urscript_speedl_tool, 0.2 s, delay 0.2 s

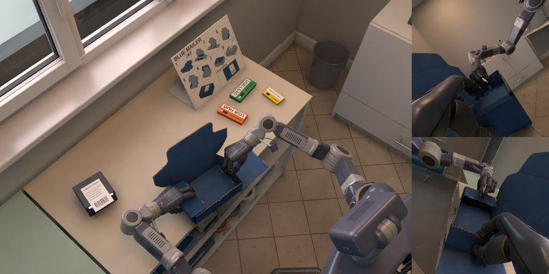R 111 1412 795, -17 92 -34, -88 -30 -38, 0, tips 15 40 124, 24 54 125, 6 54 125, -10 43 57, -21 42 52. L -61 1389 659, 48 80 35, -60 60 -53, 62, tips 15 -4 124, 24 -82 125, 6 -81 125, -10 -40 66, -21 -39 59. Base. Camera 1458, 0 83 56, 100 -1 0

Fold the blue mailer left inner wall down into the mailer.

speedl(in_tool([0.000, 0.000, 0.000, 0.00, 0.00, 0.00]), a=5) # right
rq_move(255) # right
set_thumb([0.000, 0.000, 0.000]) # right
set_index([0.000, 0.000, 0.000]) # right
set_middle([0.000, 0.000, 0.000]) # right
set_ring([0.000, 0.000, 0.000]) # right
set_little([0.000, 0.000, 0.000]) # right
speedl(in_tool([0.000, -0.002, -0.002, 0.00, 0.00, 0.00]), a=5) # left
rq_move(115) # left
set_thumb([0.000, -0.011, 0.000]) # left
set_index([0.000, 0.000, 0.000]) # left
set_middle([0.000, 0.000, 0.000]) # left
set_ring([0.000, 0.000, 0.000]) # left
set_little([0.000, 0.000, 0.000]) # left
set_base([0.000, 0.000, 0.00])
